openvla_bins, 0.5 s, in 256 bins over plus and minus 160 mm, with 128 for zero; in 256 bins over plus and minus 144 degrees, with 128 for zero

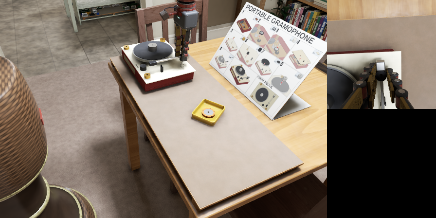R 74 -211 1040, -1 76 65, 41 60 -69, 19. Base. Camera 658, 0 -76 -65

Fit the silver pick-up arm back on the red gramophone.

128 134 133 128 128 128 0 128 128 128
